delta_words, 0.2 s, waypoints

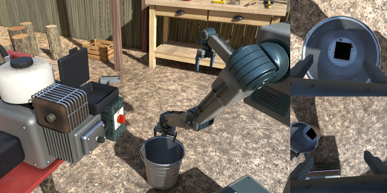R 368 633 1463, 0 100 0, 85 0 52, 110. L 119 1014 1243, -1 94 34, 95 12 -29, 110. Camera 1381, 0 50 87, 100 0 0

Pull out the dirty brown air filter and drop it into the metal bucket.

R right 0 tipaway 0 L left 3 up 17 near 12 tipaway 0
